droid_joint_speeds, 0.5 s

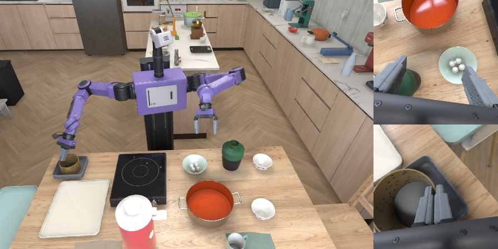R joints 99 134 69 122 35 57 25, 317 -644 72, 49 -42 -76, -62 -79 4, 6. L joints 128 54 71 117 -66 -85 -129, 528 167 287, 53 -9 -84, -54 -81 -25, 94. Torso joints 661. Base. Camera 1509 -218 1158, -76 21 -62, 26 97 1

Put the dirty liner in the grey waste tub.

[0.00, 0.00, 0.00, 0.01, 0.00, 0.00, 0.00, 0.57, 0.00, 0.01, 0.00, 0.00, 0.00, 0.00, 0.00, 0.00, 0.000, 0.000, 0.000, 0.000]
